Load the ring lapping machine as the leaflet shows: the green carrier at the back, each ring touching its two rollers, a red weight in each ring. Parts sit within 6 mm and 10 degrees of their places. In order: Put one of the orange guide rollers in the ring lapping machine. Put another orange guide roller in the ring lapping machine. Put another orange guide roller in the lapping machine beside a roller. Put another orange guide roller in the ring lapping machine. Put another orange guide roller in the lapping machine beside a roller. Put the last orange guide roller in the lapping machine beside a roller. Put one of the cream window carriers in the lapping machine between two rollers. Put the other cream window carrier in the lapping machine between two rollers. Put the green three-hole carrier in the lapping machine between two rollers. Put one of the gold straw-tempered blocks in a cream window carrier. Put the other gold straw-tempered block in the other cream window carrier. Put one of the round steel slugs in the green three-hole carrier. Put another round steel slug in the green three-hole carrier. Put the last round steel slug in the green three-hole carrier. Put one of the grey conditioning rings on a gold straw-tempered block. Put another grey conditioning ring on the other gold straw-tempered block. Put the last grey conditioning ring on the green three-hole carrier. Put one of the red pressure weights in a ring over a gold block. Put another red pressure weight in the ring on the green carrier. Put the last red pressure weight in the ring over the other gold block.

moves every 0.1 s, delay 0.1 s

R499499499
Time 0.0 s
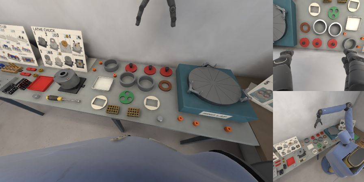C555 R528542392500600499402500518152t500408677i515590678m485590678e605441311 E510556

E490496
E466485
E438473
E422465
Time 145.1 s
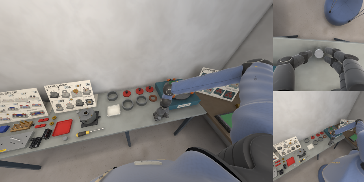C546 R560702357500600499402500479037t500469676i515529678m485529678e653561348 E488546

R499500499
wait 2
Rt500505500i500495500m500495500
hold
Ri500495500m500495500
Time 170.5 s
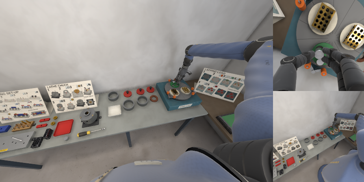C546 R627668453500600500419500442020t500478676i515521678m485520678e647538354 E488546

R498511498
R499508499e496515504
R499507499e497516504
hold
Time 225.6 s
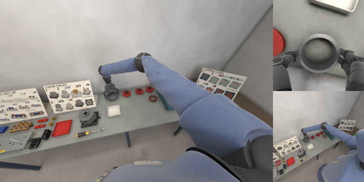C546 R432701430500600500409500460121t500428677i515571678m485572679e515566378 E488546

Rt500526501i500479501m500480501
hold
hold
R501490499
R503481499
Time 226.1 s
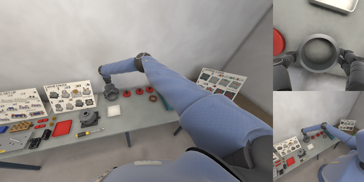C546 R432701430500600501408501460119t500429677i515570678m485570678e515566378 E488546

R512469501
R523459502
R535459504
R543464505e541474510
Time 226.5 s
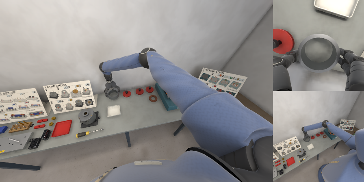C546 R438691430500600501408501460119t500429677i515570678m485570679e525558381 E488546

R548470506e544478508
R549473507e544481507
R550477506e544484505
R550476507e544483503
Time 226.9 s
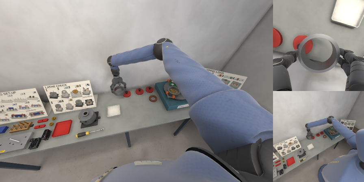C546 R458679433500600501408500460119t500429677i515570678m485570679e545547385 E488546

R551478507
R552480507
R552481506
R552481506e538490496
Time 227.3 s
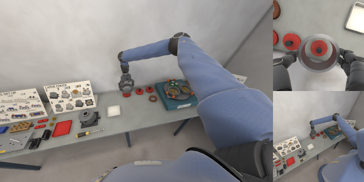C546 R480672436500600501409500460119t500429677i515570678m485570679e567541385 E488546

R552482507e538488494
R552483507e537490493
R552484506e537492492
R552484506e536491491
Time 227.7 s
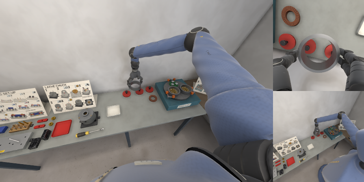C546 R504665440500600500409500460119t500429677i515570678m485570679e586535382 E488546

R553487505e535494490
R553486507e534495489
R552486507e531495489
R552487506e529497489
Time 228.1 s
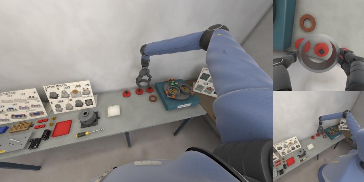C546 R527662443500600500409500460119t500429677i515570678m485570679e603531377 E488546

R552487506e528495488
R553488506e527498488
R553489506e526500488
R553490506e523497488
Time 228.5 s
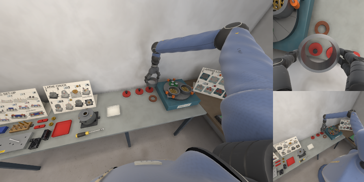C546 R550658446500600500409500460119t500429677i515570678m485570679e618529371 E488546

R553490507e522499488
R553491507e520501489
R553493506e517500490
R553494506e517503490
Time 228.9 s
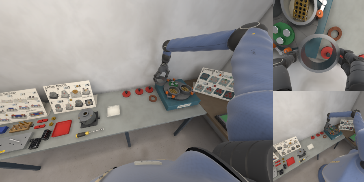C546 R574657450499600500409499460119t500429677i515570678m485570679e630528364 E488546

R553494506e515504491
R553497506500500499500e512506493
R551500506e509508495
R547504505e509517496
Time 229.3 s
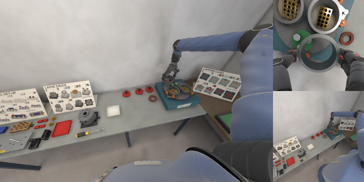C546 R598657453500600500409499459119t500429677i515570678m485570679e638529359 E488546

R536506504
R524506502
R510501500
R502496499
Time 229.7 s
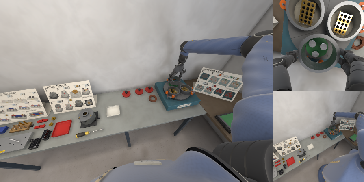C546 R615661455500600499409499459119t500429677i515570678m485570679e642534356 E488546

hold
hold
hold
hold
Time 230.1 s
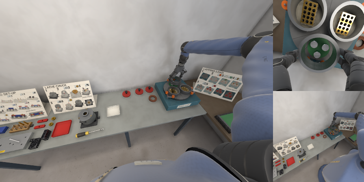C546 R616661455500600500409500459119t500429677i515570678m485570679e642534356 E488546

R498501498
R498507497
R498508497
R499504499
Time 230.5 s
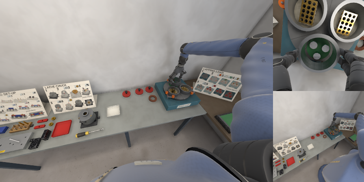C546 R616665455500600500409500459119t500429677i515570678m485570679e642535356 E488546

R499502500
R498502500
R498503499
R499503499
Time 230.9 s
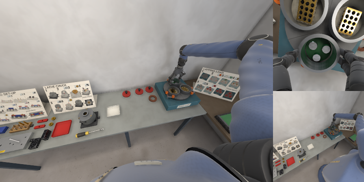C546 R615669456500600500409500459119t500429677i515570678m485570679e641538357 E488546

R500503499
R499503500
R499502501
R499501501
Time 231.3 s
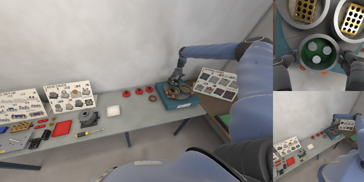C546 R615673456500600500409500459119t500429677i515570678m485570679e640540358 E488546

R499499501
hold
hold
R499501500t500513501i500490501m500490501
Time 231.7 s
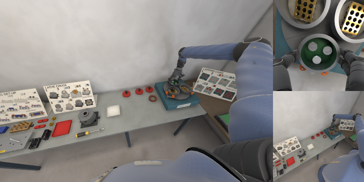C546 R616673457501600500409500459119t500429677i515570678m485570678e639541360 E488546

R499500500t500499500i500499500m500499500
R499499500t500498500i500501500m500501500
Rt500497500i500502500m500502500
Rt500497500i500503500m500504500
R499497498t500493500i500507500m500507500
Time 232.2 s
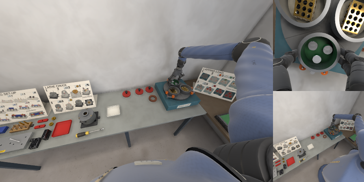C546 R615673457500600500409500459125t500425677i515573678m485572678e639541360 E488546

R499491498i500507500
R500485498i500504500
R500482498
R499482498
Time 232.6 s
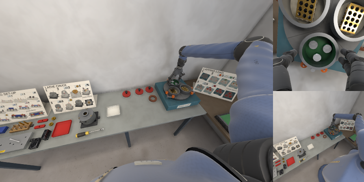C546 R616670457500600500409500459138t500419677i515580678m485579678e640539359 E488546

R499488498
hold
hold
hold
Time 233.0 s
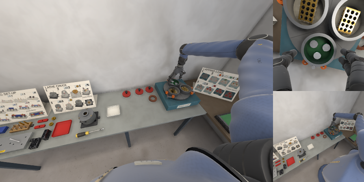C546 R616666457500600500409500459138t500419677i515580678m485579678e641538358 E488546

R496490499500499500500t500505500i500496500m500497500e494496504
R490482499500498500500t500513500i500488500m500489500
R480481499500497500500i500488500m500489500
R471486499500496500500i500488500m500489500
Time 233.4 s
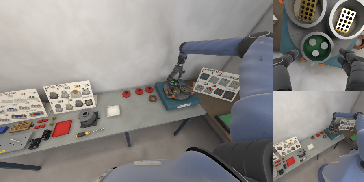C546 R612662457500600500409500458123t500427677i515572678m485572678e640535358 E488546

R462493500500496500500t500504500i500488500m500489500
R457499501500495500500t500504500i500488500m500489500
R457503501500495500500t500505500i500488500m500489500e476503516
R457506500500495500500t500507499i500488500m500489500e475504516
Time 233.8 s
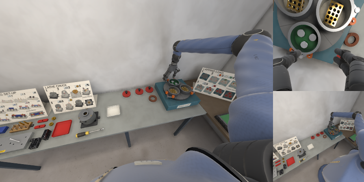C546 R596660458500600500413500451103t500434677i515558678m485559678e635534362 E488546

R457508500500495500500t500509500i500488500m500488500e474506516
R458510500500496500500t500509500i500488500m500488500
R459511500500496501500t500509500i500488500m500488500
R460513500500495501500t500509500i500488500m500488500
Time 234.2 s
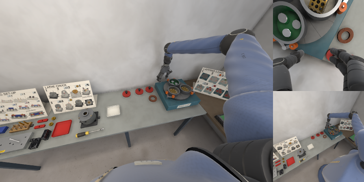C546 R578665459500600500416500445079t500443677i515544678m485546678e625534368 E488546

R461515501500495500500t500510500i500495500m500489500
R460516501501495500500t500512500i500495500m500495500
R461519500501495500500t500512500i500497500m500496500
R464521499500496500500t500507500i500499500m500499500e469516513
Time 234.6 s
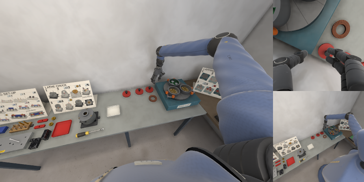C546 R561673460500600500421500439057t500456677i515536678m485535678e614539374 E488546

R468522499500496501500t500505499i500494499m500494499e472516511
R473522500501496501500t500503500i500499500m500499500e477517509
R482519500501497500500t500506499i500496499m500496499
R489514499501498500500t500513497i500492498m500492498
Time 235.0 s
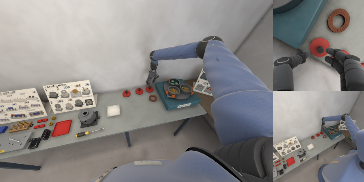C546 R548683460500600500425499434047t500463676i515532678m485532678e603545378 E488546

R495507498t500502500i500501500m500502500
Rt500498501i500503501
hold
hold
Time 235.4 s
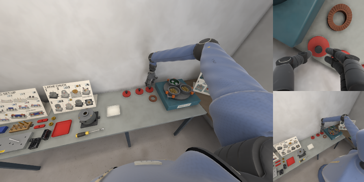C546 R546686460500600500425500434043t500467676i515532678m485532678e600547379 E488546

R500510499t500503500i500497500m500497500
R501521499t500506499i500496499m500496499
R501526499t500503500i500497500m500497500
R500524500500499500500t500506498i500495499m500495499
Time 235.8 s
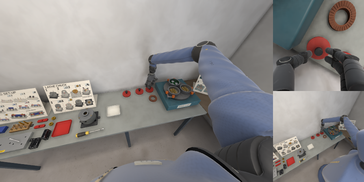C546 R547692461500600500425500434038t500469676i515530678m485530677e599551380 E488546

R499519498t500512497i500490498m500490498
R499512498t500499501i500500501m500500501
R500505498i500503501m500503501
Rt500492502
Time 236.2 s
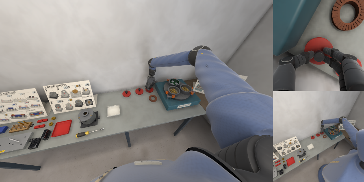C546 R547701460500600499426499433029t500474676i515525677m485526677e597557380 E488546

R500498499t500495501
Rt500499500
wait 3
R500499499
Rt500499500
hold
hold
Rt500504500i500495500m500495500
hold
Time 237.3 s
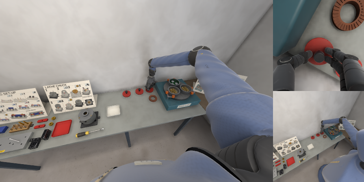C546 R547701461500600500426500433037t500469676i515529678m485529678e597557380 E488546

hold
Rt500504500i500495500m500495500
Rt500504500i500495500m500495500
Rt500504500
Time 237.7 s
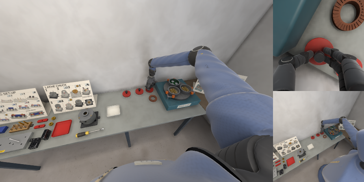C546 R547701461500600500426500433029t500473676i515524678m485524678e597557380 E488546

Rt500504500i500495500m500495500
Rt500504500i500495500m500495500
Rt500504500
Rt500504500i500495500m500495500
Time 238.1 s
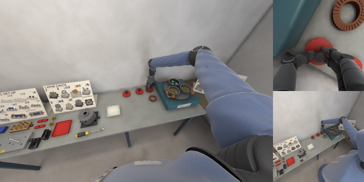C546 R547701461500600500426500433018t500478676i515518678m485519678e597557380 E488546

Rt500499500i500495500m500495500
Rt500503499i500498499m500498499
R500499499t500511496i500493497m500493497
Rt500520492i500488494m500488494
Rt500520491i500485494m500486494
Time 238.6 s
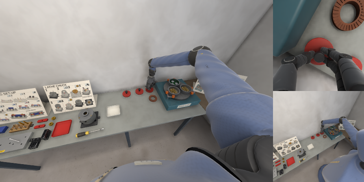C546 R547701461500600500426500433013t500480676i515515678m485515678e597557380 E488546

Rt500519492i500485494m500485494
hold
hold
R499489498500501500500
R499480498
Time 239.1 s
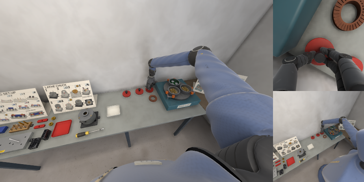C546 R547701460500600500426500433009t500482675i515514677m485514677e597557380 E488546

R499466500500502500500e502484499
R499453499500502500500e504476499
R499448499500503500500
R503451497500503500500
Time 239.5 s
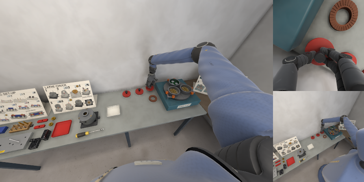C546 R547690460500600500424500435009t500483675i515514677m485514677e600550379 E488546

R515457493499503500500
R527461491499503500500e525479490
R537466487500504500500e530482487
R542469485500504500500e535488484
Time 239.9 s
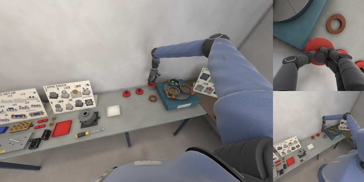C546 R554673458500600500421500439009t500483675i515514677m485514677e610539375 E488546

R545473484499504500500e534490483
R545476484499503501500e534490481
R545478484500503500500e532492481
R546479483500504500500e533494479
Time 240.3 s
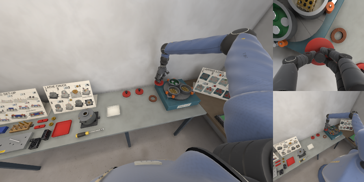C546 R573663452500600500418500443009t500483675i515514677m485514677e627533366 E488546

R546481483499504500500e531497479
R547483483499504500500e528496479
R547485483500504500500e528498478
R548486483500503500500e528500477
